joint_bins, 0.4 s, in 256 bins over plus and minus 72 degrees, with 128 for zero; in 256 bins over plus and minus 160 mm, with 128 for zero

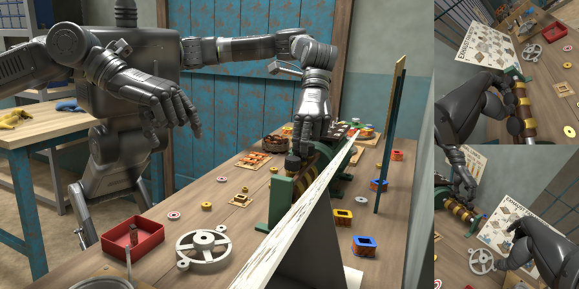R joints 71 56 -53 114 -109 58 -154, 513 -152 239, 18 28 -94, 82 48 31, 51, tips 15 2 124, 15 91 126, 6 44 74, -10 41 66, -22 39 60. L joints 102 44 -101 87 108 -50 -20, 559 154 163, 0 0 -100, -55 84 0, 25, tips 16 -26 124, 24 -66 126, 7 -66 125, -10 -43 56, -22 -42 51. Torso joints 267. Camera 1002 -451 414, -74 60 -32, 63 78 1

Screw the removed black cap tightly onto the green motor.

127 128 128 128 128 127 128 136 128 128 128 128 128 128 128 128 128 128 128 128 128 128 128 111 106 157 82 144 71 41 25 127 128 128 128 128 128 128 127 128 128 128 128 128 128 128 130
